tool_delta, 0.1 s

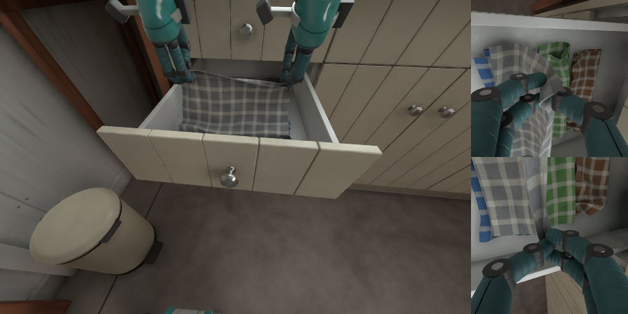R 118 142 350, 4 93 36, 9 -36 93, 0, tips 0 -4 146, 12 4 148, -12 1 145. L -108 139 370, 4 93 37, 11 -37 92, 0, tips 0 -1 144, 12 -11 145, -12 -4 146. Base. Head 7 49. Camera 896, 0 75 66, 100 0 0

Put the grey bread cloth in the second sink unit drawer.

R499509514497500500500t500533475i500469481m500477485 L500508514497500501501t500471478i500520490m500524485 B500500500
